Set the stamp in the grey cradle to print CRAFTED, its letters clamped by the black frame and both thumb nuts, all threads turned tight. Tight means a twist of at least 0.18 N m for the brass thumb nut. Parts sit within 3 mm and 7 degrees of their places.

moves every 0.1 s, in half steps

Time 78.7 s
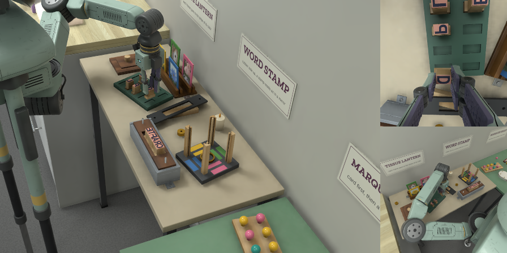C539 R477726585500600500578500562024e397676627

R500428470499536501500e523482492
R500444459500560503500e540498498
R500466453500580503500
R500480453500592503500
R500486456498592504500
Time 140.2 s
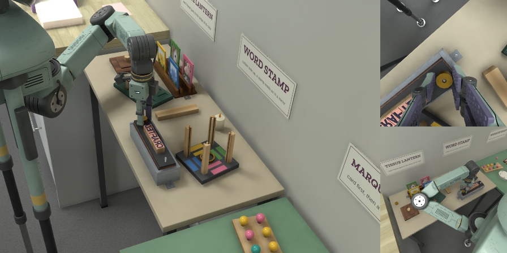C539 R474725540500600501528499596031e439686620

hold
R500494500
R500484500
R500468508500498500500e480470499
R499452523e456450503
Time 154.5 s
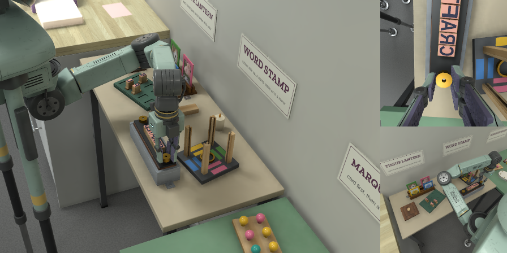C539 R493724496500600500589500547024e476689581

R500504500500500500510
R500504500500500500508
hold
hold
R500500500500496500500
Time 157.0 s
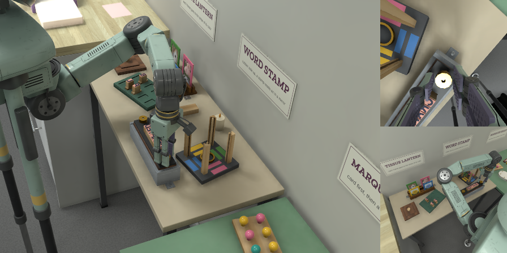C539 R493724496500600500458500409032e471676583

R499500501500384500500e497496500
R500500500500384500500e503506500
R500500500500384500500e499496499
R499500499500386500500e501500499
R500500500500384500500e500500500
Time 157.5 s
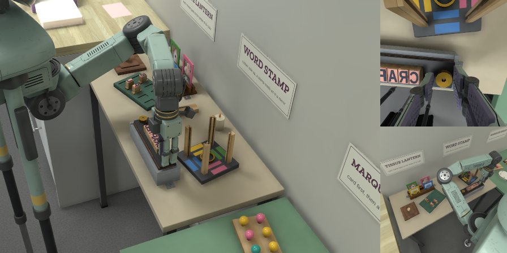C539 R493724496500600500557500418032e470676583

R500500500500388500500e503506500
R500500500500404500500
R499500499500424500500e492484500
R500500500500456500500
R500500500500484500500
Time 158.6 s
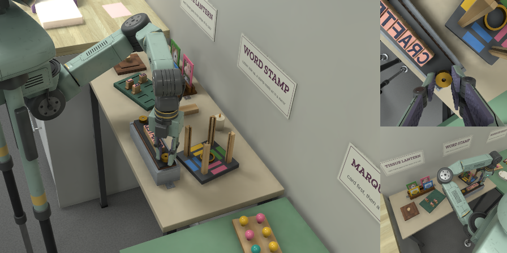C539 R493724496500600500596500471025e469674583

hold
hold
R500500500500506500500
R500500500500528500500
R500500500500556500500
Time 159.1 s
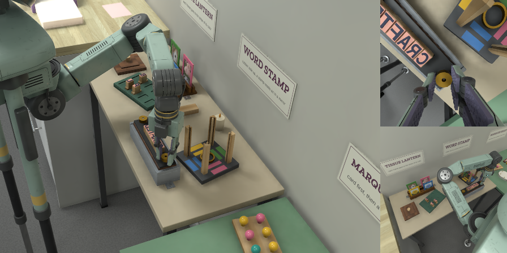C539 R493724496500600500595500467025e470675583

R501500501500586500500
R500500500500606500500
R500500500500612500500e523548495
R500500500500616500500
R500500500500616500500e507516499
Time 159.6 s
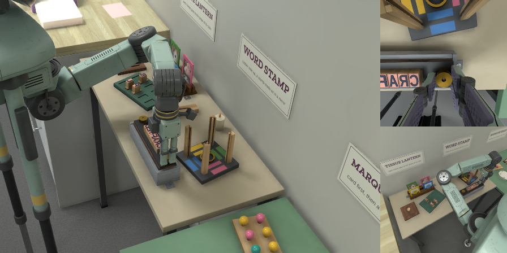C539 R493724496500600500538500408025e475685582

R500500500500616500500e501502499
R500500500500614500500e497492500
R501500499500616500500e500500500
R501500499500616500500e499494499
R500500497500616500500e501502499
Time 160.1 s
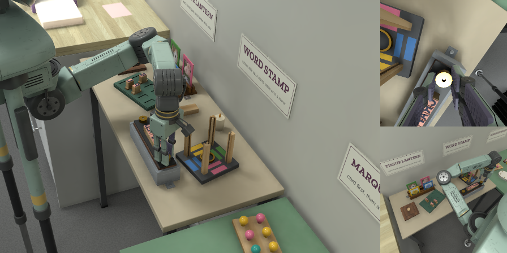C539 R493724496500600500431500427025e475685582

R500500497500616500500e499496499
R500500497500618500500e501502499
R500500497500616500500e499496501
R500500497500618500500
R499500499500618500500e500500500
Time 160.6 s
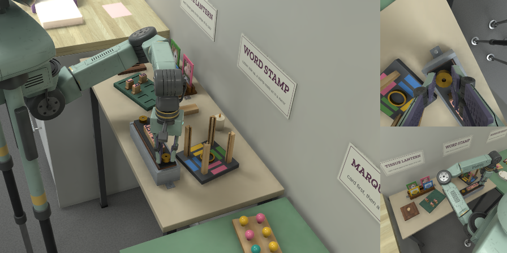C539 R493724496500600500401500512024e475685582

R499500499500616500500e500500500
R499500499500616500500e497492500
R499500499500616500500e501504499
R499500499500614500500e497494503
R499500499500618500500e501502499
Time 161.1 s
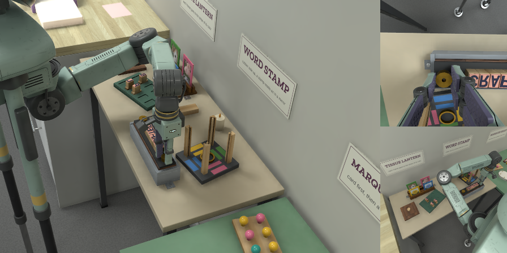C539 R493724496500600500469500595024e475685582

R499500499500618500500e497494503
R500500500500616500500e501504499
R500500500500618500500e497494503
R500500500500614500500e501506501
R500500500500598500500
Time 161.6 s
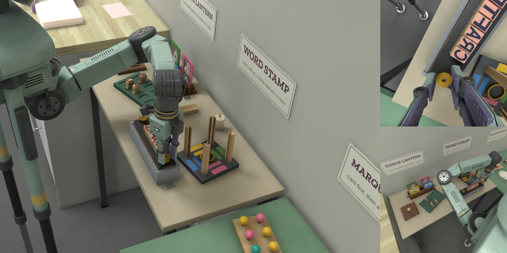C539 R493724496500600500567500575024e475685582

R500500500500576500500
R500500500500542500500
hold
hold
hold
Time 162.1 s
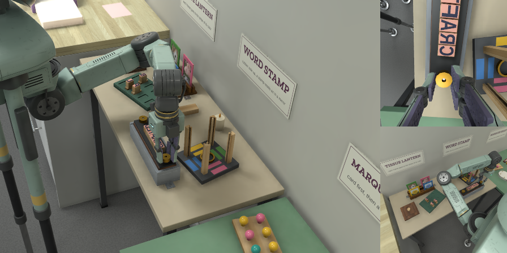C539 R493724496500600500589500546024e476688581

R500500500500500500510
R500500500500500500508
hold
hold
R500500500500486500500
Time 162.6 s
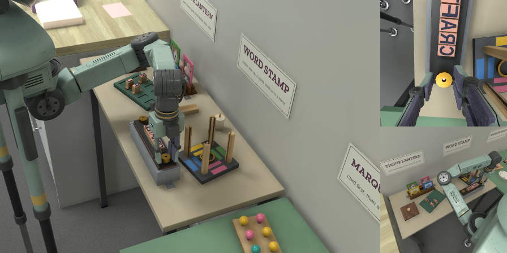C539 R493724496500600500588500547033e476688581

R500500500500458500500
R500500500500428500500
R500500500500402500500
R500500500500392500500e480454505
R500500500499386501500
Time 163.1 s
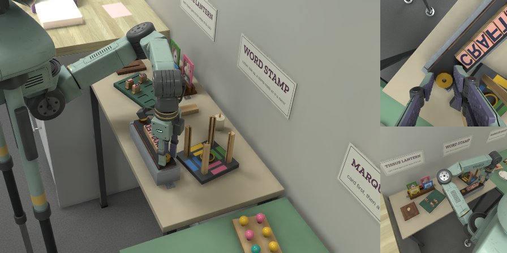C539 R493724496500600500531500595033e473681582

R500498500499386501500e483466502
R500500500500384500500e493486501
R500500500500382500500e497494500
R500500500500386500500e499498501
R500500500500386500500e503506500
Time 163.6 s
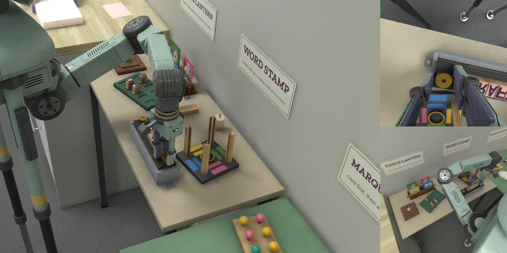C539 R493724496500600500441500581033e471676583

R500500500500386500500e500500500
R501500499500382500500e500500500
R501500501500382500500e499498501
R500500500500386500500e501504501
R500500500500384500500e497496503
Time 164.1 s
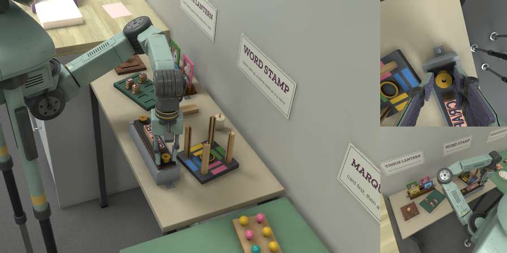C539 R493724496500600500402500480033e471676583

R500500500500386500500e500502500
R500500500500386500500e496494501
R500500500500384500500e500500500
R499500501500384500500e501502501
R500500500500386500500e501504501
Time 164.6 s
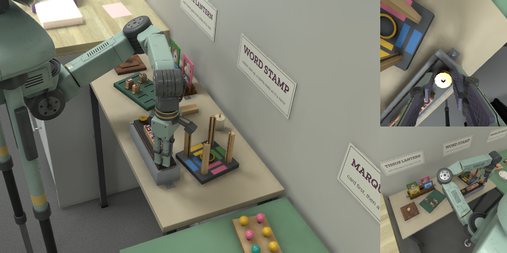C539 R493724496500600500467500406033e471676583

R500500500500384500500e499498501
R500500500500382500500e497496500
R500500500500386500500e503504500
R500500500500386500500e500498500
R500500500500386500500e501500499
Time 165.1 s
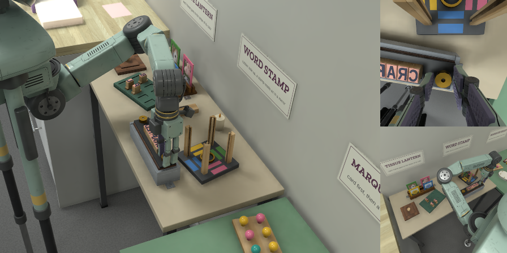C539 R493724496500600500565500424033e471676583

R499500501500392500500e497498500
R500500500500412500500
R500500500500440500500
R500498500500470500500
hold
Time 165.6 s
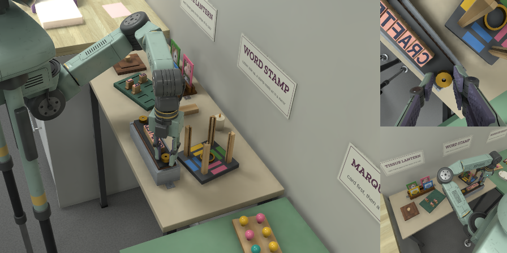C539 R493724496500600500596500470033e469673583

hold
R500500500500500500483
hold
hold
hold
hold
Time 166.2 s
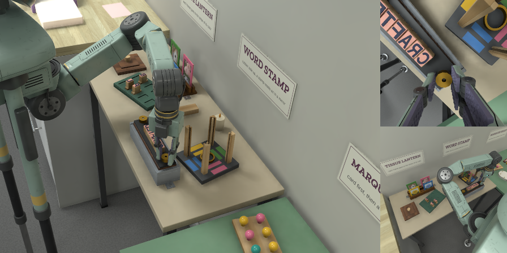C539 R493724496500600500596500471025e469673583

hold
R500502500500506500500
R500502500500528500500
R500502500500556500500e516528499
R500502500500584500500
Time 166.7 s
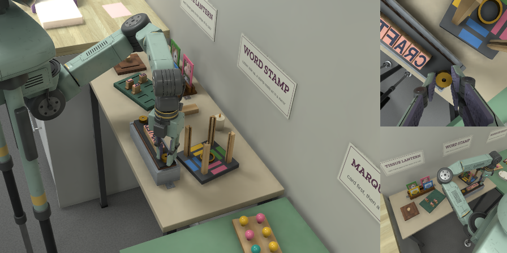C539 R493724496500600500588500453024e470675583

R500502500500606500500
R500502500500614500500e523548495
R500502500500618500500
R500502500500616500500e506512497
R500502500500618500500
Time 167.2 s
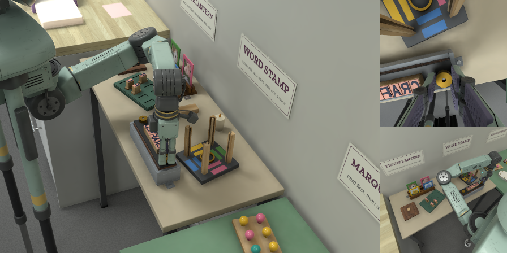C539 R493724496500600500508500400024e474684582

R501502499500616500500e500500500
R501502499500616500500
R501502499500616500500e497494500
R501502499500614500500
R500502497500614500500e497492500
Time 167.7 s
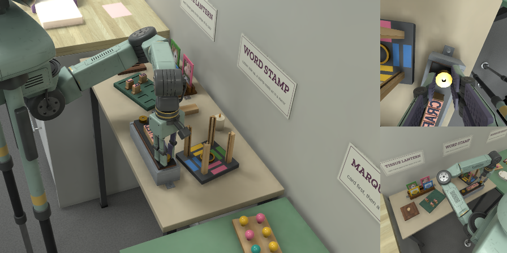C539 R493724496500600500418500442024e475685582

R500502497500618500500
R499502499499616499500e496492504
R499502499500618500500
R499502499500614500500e497492500
R501502499500616500500
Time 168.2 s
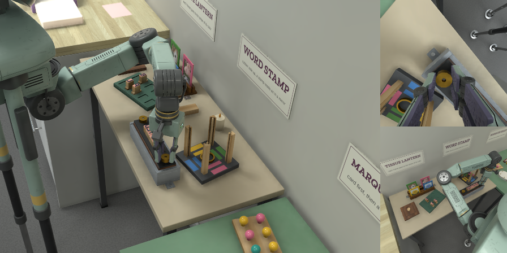C539 R493724496500600500409500541024e475685582

R500502497500616500500e500498500
R499502499500616500500e500500500
R499502499499618499500e497496503
R500502500500618500500e500502500
R500502500500614500500e499496501
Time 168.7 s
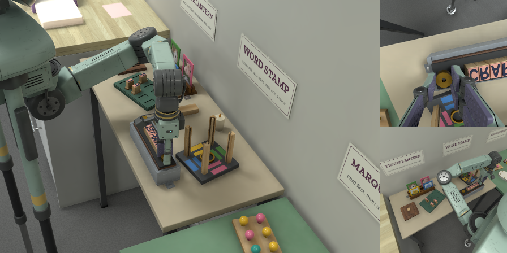C539 R493724496500600500480500598024e475685582

R500502500500614500500e501502499
R500502500500616500500e499498501
R500502500500612500500e499500501
R500502500500600500500
R500502500500578500500
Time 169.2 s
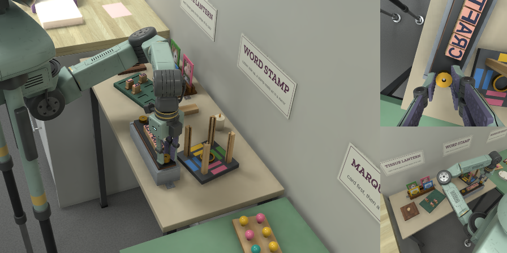C539 R493724496500600500578500563024e475685582

R500502500500544500500
hold
R500502500500502500500
hold
R500502500500500500510
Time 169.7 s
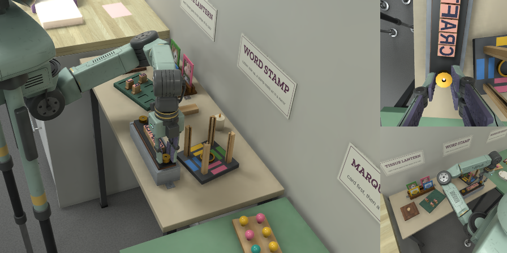C539 R493724496500600500589500546024e476687581

R500502500500498500508
hold
hold
R500498500500496500500
R500498500500472500500
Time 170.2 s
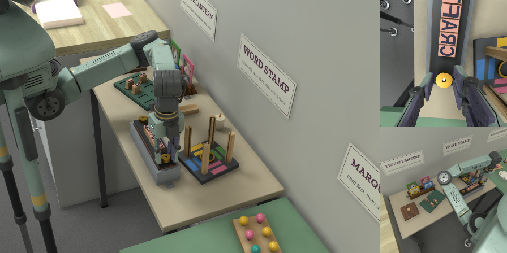C539 R493724496500600500587500549032e476687581

R500500500500444500500
R500500500500416500500
R500500500500396500500
R501500499500386500500e477450505
R503498500500386500500e480458505
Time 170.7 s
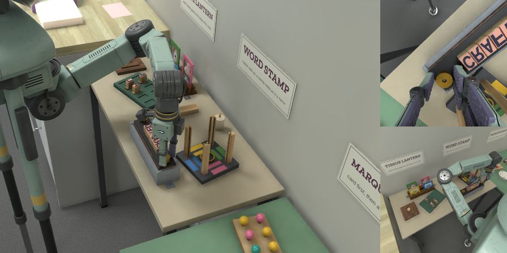C539 R493724496500600501521500598032e472679582

R501498501499384499500e491484503
R500500500499384499500e496494501
R500502500500384500500e499500501
R500500500499384501500e503506500
R500500500499384501500e501502501
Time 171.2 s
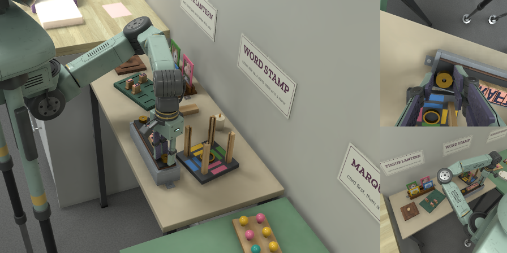C539 R493724496500600500434500575032e471677583

R500500500500384500500e500500500
R500500500500386500500e499498501
R500500500500382500500e503508500
R501500501500384500500e497494500
R500500500500384500500e500500500
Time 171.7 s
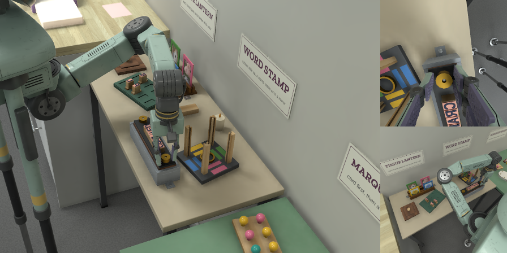C539 R493724496500600500405500470032e471676583

R500500500500384500500e496492501
R499500501500384500500e501504501
R499500501500384500500e500500500
R500500500500386500500e503504500
R500500500500384500500e497496500
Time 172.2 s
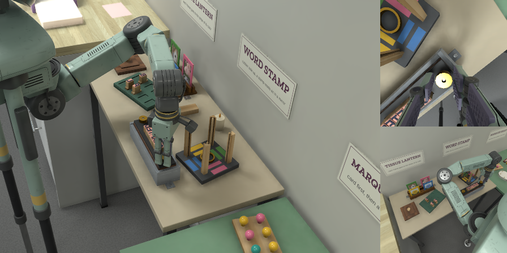C539 R493724496500600500467500406032e471676583

R500500500500382500500e500500500
R500500500500386500500e503506500
R500500500500386500500e500500500
R500500500500382500500e500500500
R500500500500386500500e497494500
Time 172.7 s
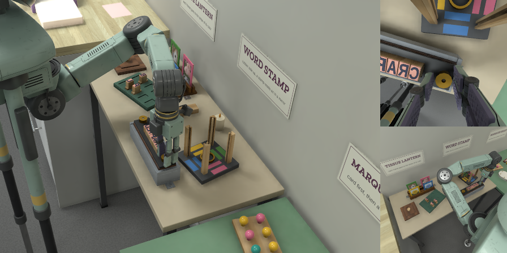C539 R493724496500600500573500431032e471676583

R499500499500402500500
R500500500500426500500
R500498500500458500500
R500500500e499498501
Re504508502
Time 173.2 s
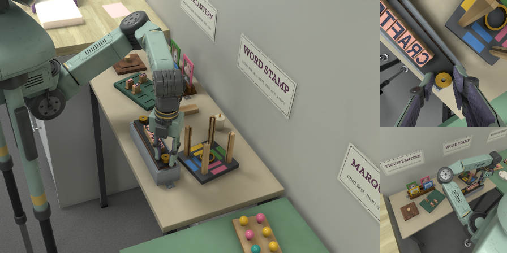C539 R493724496500600500596500470032e469672583

hold
R500500500500500500500
R500500500500500500483
hold
hold
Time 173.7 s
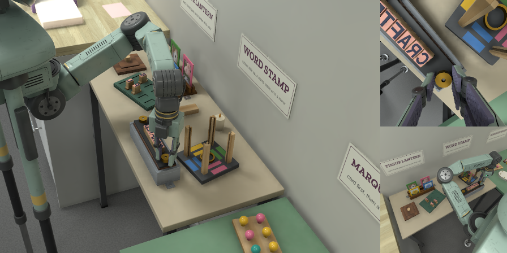C539 R493724496500600500595500470025e469673583

hold
hold
hold
R500500500500504500500
R500500500500528500500
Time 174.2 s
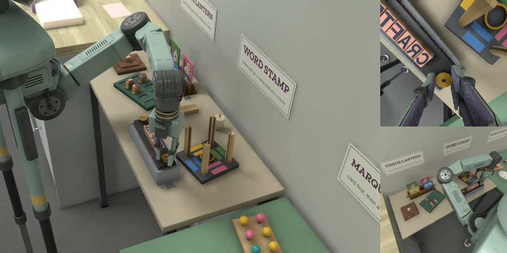C539 R493724496500600500594500467024e469673583

R500500500500556500500
R500500500500584500500
R500500500500604500500
R500500500500616500500e523550498
R500500500500616500500
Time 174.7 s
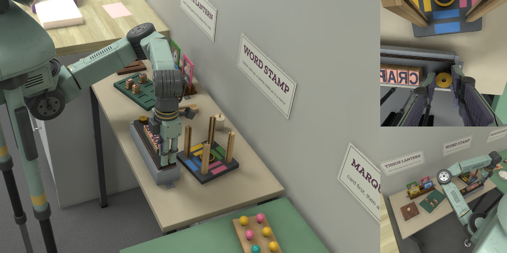C539 R493724496500600500538500407024e473681582

R500500500500616500500e509520497
R500500500500614500500e503508500
R500500500500616500500e497494503
R501500499500616500500
R501500499500618500500e501502499
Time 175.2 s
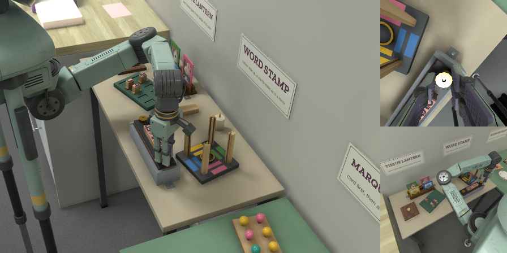C539 R493724496500600500448500415024e475685582

R501500499500616500500e501502499
R501500499500616500500e497494500
R500500497500616500500e500500500
R500500497500616500500e499496499
R499500499500618500500e500500500
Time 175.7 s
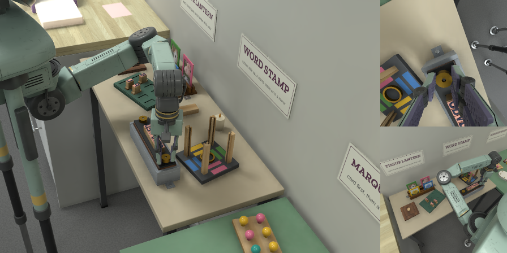C539 R493724496500600500401500511024e475685582

R499500499500618500500e499496501
R499500499500618500500e500500500
R499500499500616500500e504508499
R499500499500616500500e501502499
R499500499500614500500e500500500
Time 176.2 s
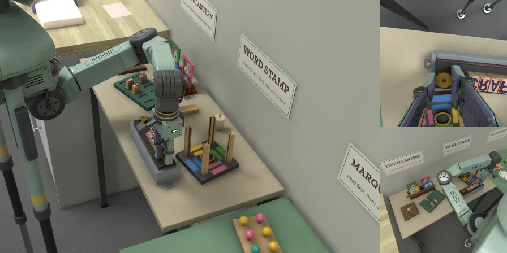C539 R493725496500600500460500592024e475685582

R499500499500614500500e499498501
R500500500500618500500e500500500
R500500500500618500500e499496501
R500500500500618500500
R500500500500612500500e499498501
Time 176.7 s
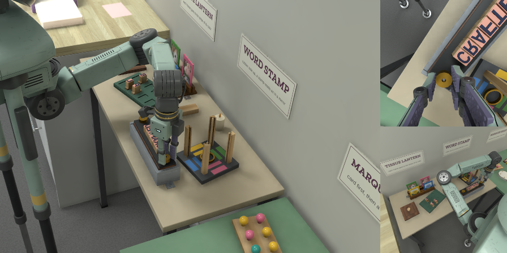C539 R493725496500600500559500581024e475686582

R500500500500598500500e497494500
R500500500500576500500
R500500500500544500500
hold
hold
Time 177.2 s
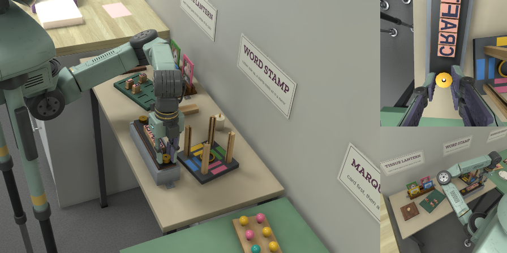C539 R493725496500600500589500546024e475686582

hold
R500500500500500500510
R500500500500500500508
hold
hold
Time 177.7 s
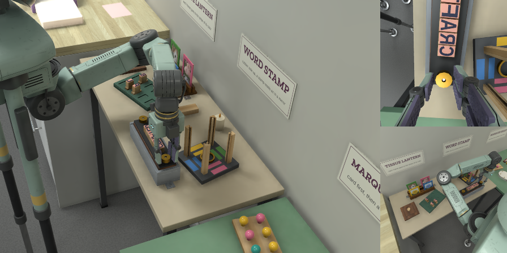C539 R493725496500600500589500546033e475687582

R500500500500484500500
R500500500500458500500
R500500500500430500500
R500500500500406500500
R500500500500388500500
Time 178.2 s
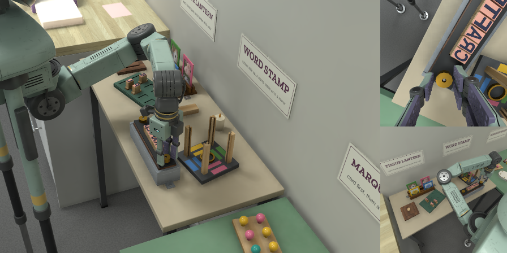C539 R493725496500600500559500581032e473682582

R500500500500384500500
R500500500500382500500e490480501
R500500500500382500500e493486501
R501500499499386501500e499498501
R501498501500384500500e501504501
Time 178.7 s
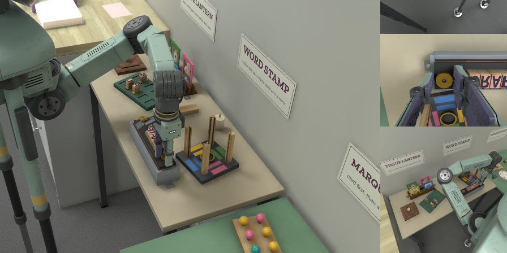C539 R493725496500600500460500592032e471676582

R500500500500382500500e503506500
R500500500500384500500e499498501
R500500500500384500500e499498501
R500500500500384500500e499498501
R500500500500384500500e499498501
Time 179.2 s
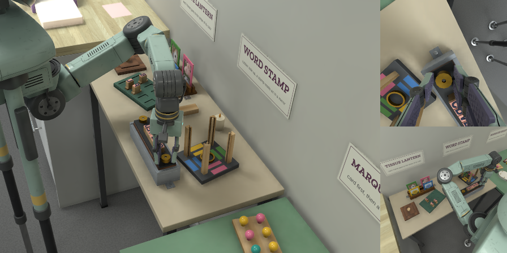C539 R493725496500600500400500501032e471676583

R500500500500386500500e501504501
R500500500500384500500e499498501
R500500500500386500500e501502501
R500500503500384500500e499498501
R500500500500384500500e503506500
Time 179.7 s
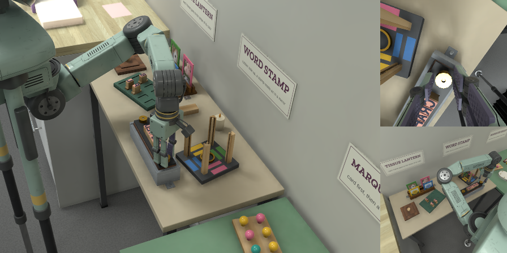C539 R493725496500600500449500414032e471676583

R500500500500386500500e497496500
R500500500500384500500e500502500
R499500501500386500500e501504501
R500500500500384500500e503504500
R500500500500382500500e499496499
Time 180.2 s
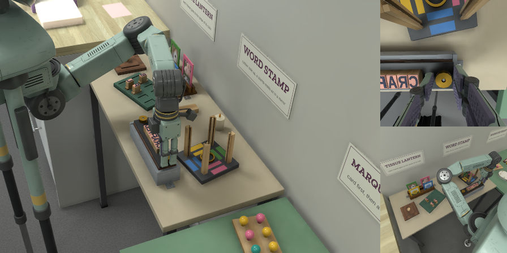C539 R493725496500600500538500408032e471677583

R499500499500384500500e499496499
R500500500500394500500
R500500500500414500500e490480498
R500500500500440500500e497496500
R500500500
